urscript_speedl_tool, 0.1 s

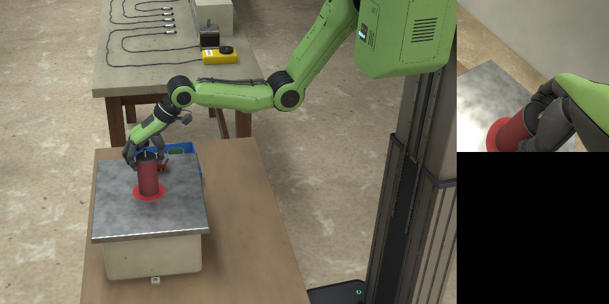R -223 885 1309, -1 100 1, -96 -1 -26, 49, tips 14 15 125, 24 79 126, 6 79 125, -10 43 56. Base. Camera 1170, 0 55 84, 100 0 0

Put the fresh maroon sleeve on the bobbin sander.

speedl(in_tool([0.000, 0.000, 0.000, 0.00, 0.00, 0.00]), a=5)
rq_move(129)
set_thumb([-0.013, -0.158, 0.019])
set_index([0.005, 0.090, 0.008])
set_middle([-0.007, 0.077, 0.018])
set_ring([0.000, 0.000, 0.000])
set_base([0.000, 0.000, 0.00])
